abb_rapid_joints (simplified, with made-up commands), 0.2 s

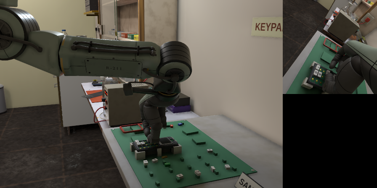R joints 4 8 78 37 -94 -100, 472 92 30, -1 0 -100, -11 99 0, 6, tips 22 39 128, 24 74 131, 8 52 89, -13 48 79. Torso joints 826. Base. Camera 397 -592 342, 7 96 -26, 100 -8 -1
MoveAbsJ [3.9,7.7,78.3,36.5,-93.6,-100.4], v10, fine, tool0;
g_MoveTo 5.5;
Set_thumb [21.9,38.7,128.5];
Set_index [23.6,74.5,130.9];
Set_middle [8.2,52.1,89.0];
Set_ring [-13.4,48.2,79.2];
Set_torso [825.9];
Set_base [0.0,0.0,0.0];

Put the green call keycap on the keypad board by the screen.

MoveAbsJ [3.9,7.6,79.2,36.5,-94.3,-99.9], v30, fine, tool0;
g_MoveTo 5.4;
Set_thumb [22.1,38.5,128.5];
Set_index [23.3,74.3,130.8];
Set_middle [8.2,52.3,89.0];
Set_ring [-13.3,48.1,79.8];
